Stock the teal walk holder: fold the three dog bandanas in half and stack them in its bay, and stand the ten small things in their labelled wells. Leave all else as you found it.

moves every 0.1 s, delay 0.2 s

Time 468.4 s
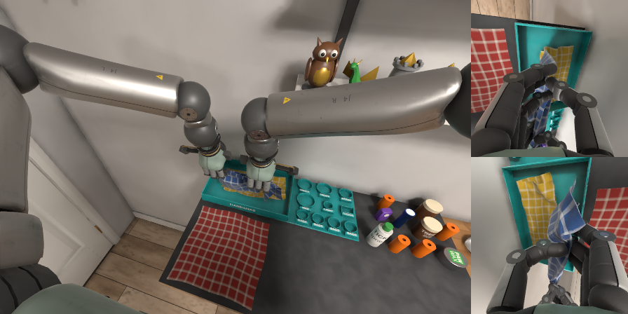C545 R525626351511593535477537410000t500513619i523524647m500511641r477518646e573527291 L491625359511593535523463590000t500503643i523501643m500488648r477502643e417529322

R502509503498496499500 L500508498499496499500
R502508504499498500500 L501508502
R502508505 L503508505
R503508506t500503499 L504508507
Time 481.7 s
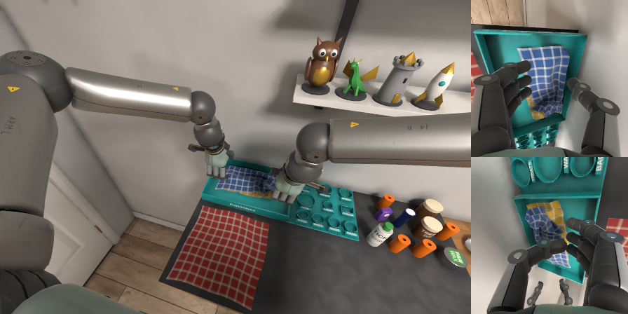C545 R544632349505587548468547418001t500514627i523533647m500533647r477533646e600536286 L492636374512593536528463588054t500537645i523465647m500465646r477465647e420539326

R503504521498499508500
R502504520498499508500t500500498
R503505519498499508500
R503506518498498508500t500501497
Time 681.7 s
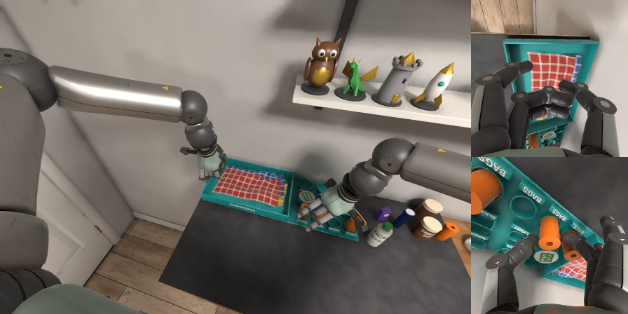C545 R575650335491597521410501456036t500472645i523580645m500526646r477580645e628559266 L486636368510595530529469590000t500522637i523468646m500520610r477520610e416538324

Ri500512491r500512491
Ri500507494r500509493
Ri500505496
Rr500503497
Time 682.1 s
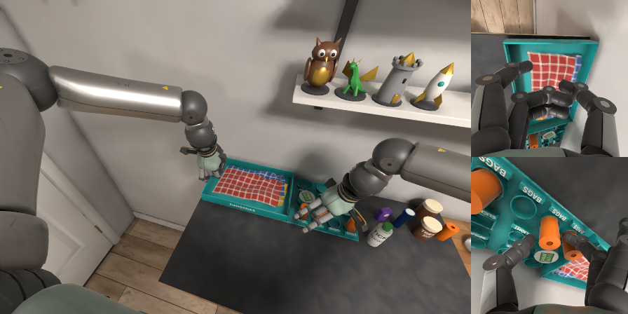C545 R575650335491597521410501456042t500469645i523599632m500529646r477597633e628559266 L486636368510595530529469590000t500522637i523468646m500520610r477520610e416538324

Rt500499500m500501500r500501499
R500494498500501500500t500496500m500505500r500501499
R499486497501502501500t500492500m500508500
R499479497503503502500t500491500m500509500r500503497
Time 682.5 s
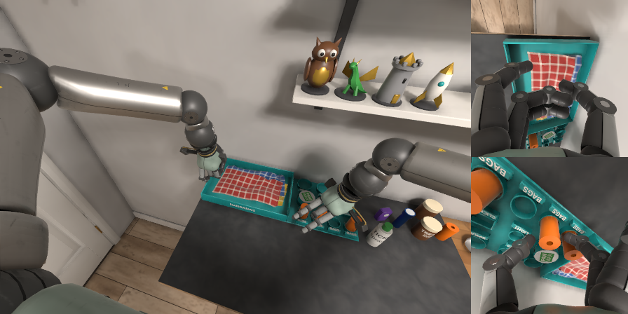C545 R575649335491597521410501456043t500469645i523602629m500529646r477600631e628559266 L486636368510595530529469590000t500522637i523468646m500520610r477520610e416538324

R501476497503505502500
R511474497505509502500
R522476496507512502500r500503497
R533481495507513502500
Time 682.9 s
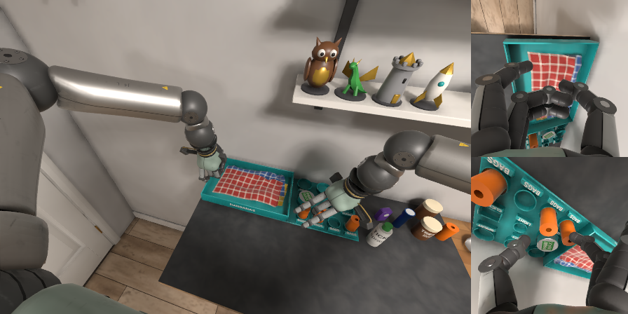C545 R575642334490596524408500460058t500461645i523602630m500537646r477601631e631556263 L486636368510595530529469590000t500522637i523468646m500520610r477520610e416538324

R539486495507513502500
R541490495507513502500
R541494497506513501500e513499471
R541497498505513500500
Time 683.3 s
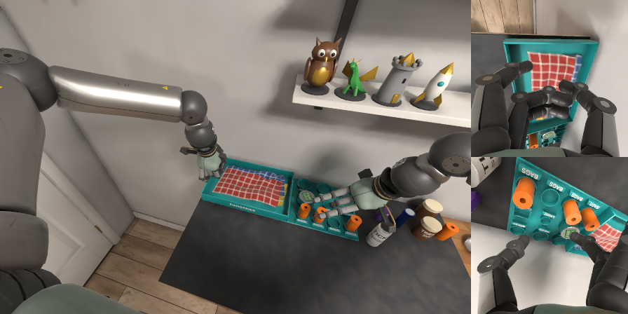C545 R591633333493592537402500481061t500460645i523602630m500539646r477600631e639555250 L486636368510595530529469590000t500522637i523468646m500520610r477520610e415538325

R543497499505514499500
R544498499505513500500
R544497501506513500500
R546498501506513499500
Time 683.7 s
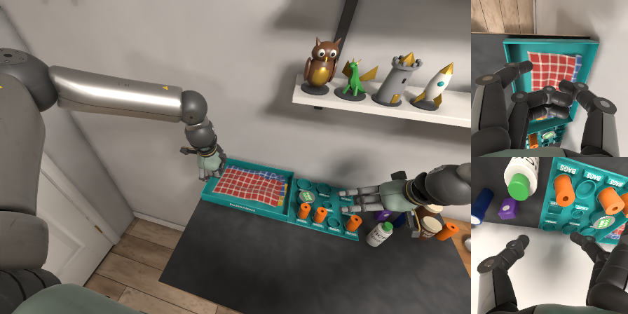C545 R610631333501589545400501501061t500460645i523602630m500539646r477600631e644555238 L486636368510595530529469590000t500522637i523468646m500520610r477520610e416538325

R545499501505513499500
R544500502504512499500
R545500504504511499500e501499493
R544502504503509499500
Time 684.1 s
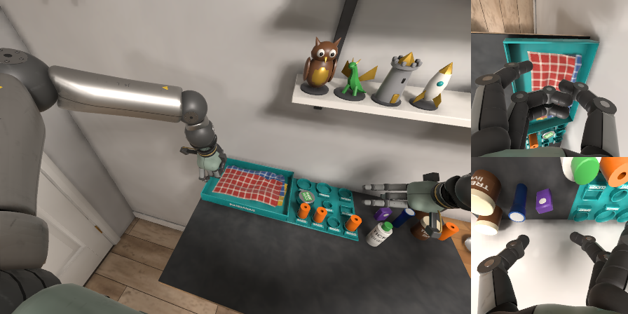C545 R630631334511585551402500521061t500460645i523602630m500539646r477600631e647557228 L486636368510595530529469590000t500522637i523468646m500520610r477520610e415538325

R544503505503508499500
R545505505503509499500
R542506505503509499500
R534509505502508499500
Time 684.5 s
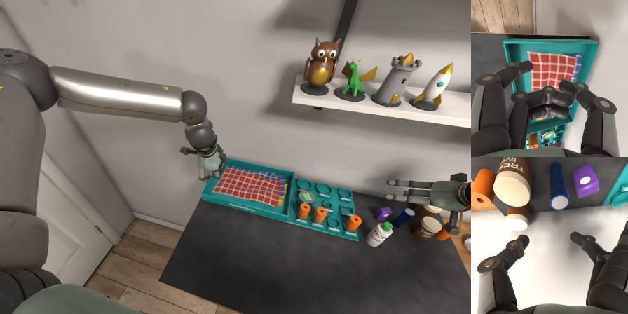C545 R651633336519583553406500534061t500460645i523602630m500539646r477600631e647558225 L486636368510595530529469590000t500522637i523468646m500520610r477520610e415538325

R527511504502506499500
R518513502501503499500
R512513501501502499500
R506508500
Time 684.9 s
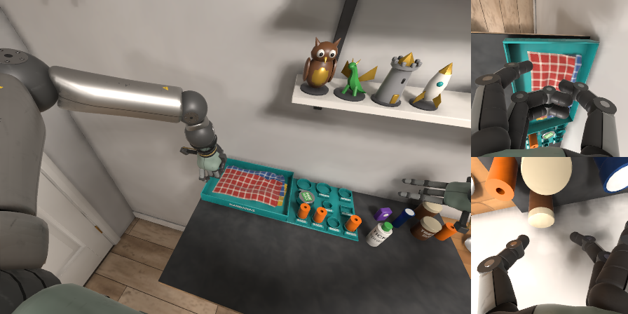C545 R665637338525581553410499544061t500460645i523602630m500539646r477600631e647560227 L486636368510595530529469590000t500522637i523468646m500520610r477520610e415538325

hold
hold
R498499499
hold
hold
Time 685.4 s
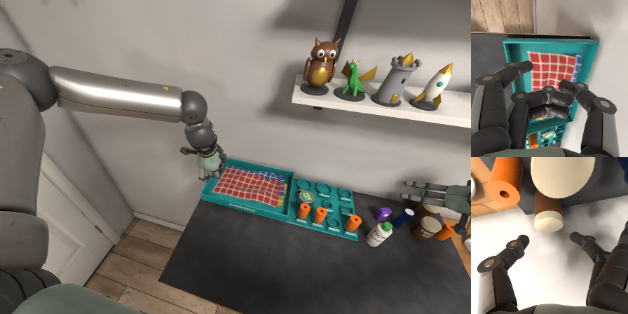C545 R668641339526581553411500545061t500460645i523602630m500539646r477600631e646562228 L486636368510595530529469590000t500522637i523468646m500520610r477520610e415538325

R497499500
hold
hold
hold
R500500499
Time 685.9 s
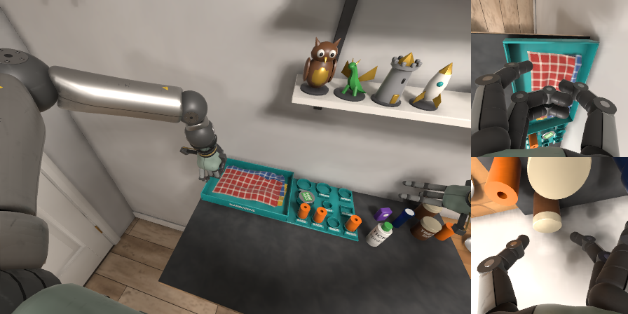C545 R667641339526581553411500545061t500460645i523602630m500539646r477600631e646562228 L486636368510595530529469590000t500522637i523468646m500520610r477520610e415538325

R500502499
R500504500
R500506500
R500508500499500500500
R500509500
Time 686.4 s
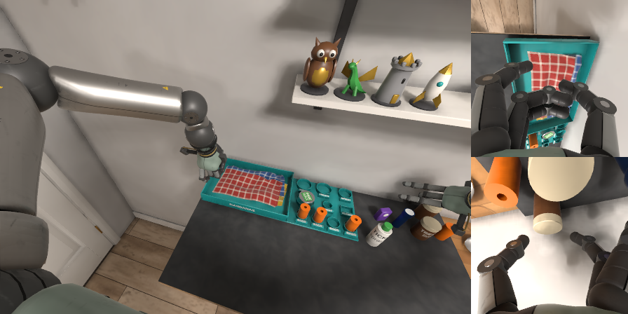C545 R668642339526581553411500545061t500460645i523602630m500539646r477600631e646562228 L486636368510595530529469590000t500522637i523468646m500520610r477520610e415538325

R500508500
R499507500
R499504499
R499502499
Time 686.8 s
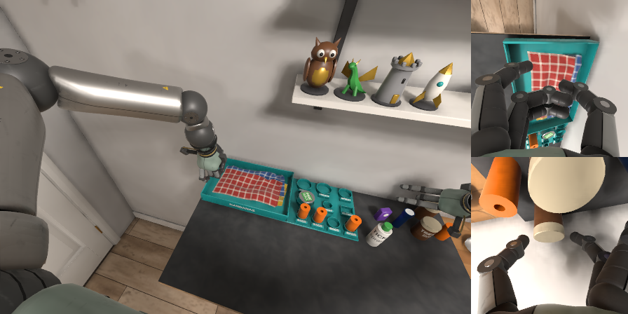C545 R668646339526581552411500545061t500460645i523602630m500539646r477600631e646564230 L486636368510595530529469590000t500522637i523468646m500520610r477520610e415538325

R500501499
hold
hold
hold
